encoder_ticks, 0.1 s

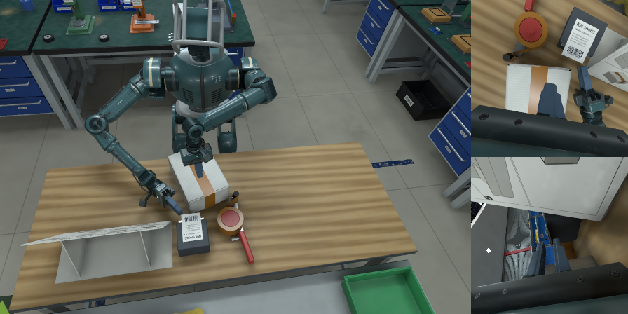R joints 72 47 -106 94 100 27 -113, 594 -111 76, 75 66 -6, -4 -4 -100, 16. L joints 120 3 -112 76 -69 78 82, 516 -22 219, 24 7 -97, 26 -97 0, 0. Torso joints 334. Base. Camera 1172 9 1167, -61 10 -79, 9 99 5
2864,2586,843,3115,3182,2351,766,16,3418,2077,773,2908,1259,2937,2976,0,334,0,0,2048

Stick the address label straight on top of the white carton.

2871,2561,840,3086,3184,2349,776,15,3418,2077,773,2907,1260,2937,2976,0,334,0,0,2048
